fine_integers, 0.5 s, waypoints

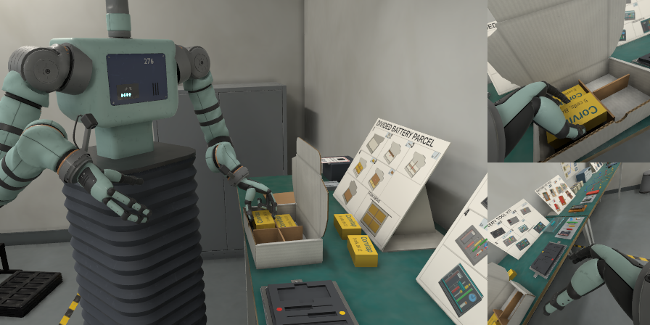R 410 -250 226, 27 84 -47, 81 -46 -36, 81, tips 13 -10 103, 18 89 104, 3 90 105. L 391 133 55, 35 -31 -88, -67 -74 -1, 30, tips 12 -10 105, 13 -69 105, 6 -38 53. Base. Camera 1018 -649 463, -64 73 -25, 76 65 -4
41019,-25002,22556,-19994,-8862,-8744,8060,1259,-1033,10330,1784,8897,10429,338,8962,10529,39085,13287,5451,26973,-10462,6824,3023,1230,-1043,10464,1279,-6865,10515,562,-3787,5304,0,0,0

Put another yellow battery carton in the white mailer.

41021,-24992,22563,-19994,-8868,-8753,8060,1258,-1031,10331,1784,8895,10429,337,8960,10529,39085,13316,5475,26964,-10450,6809,3680,1215,-639,10459,1254,-7344,10510,562,-3687,5604,4,-15,-2
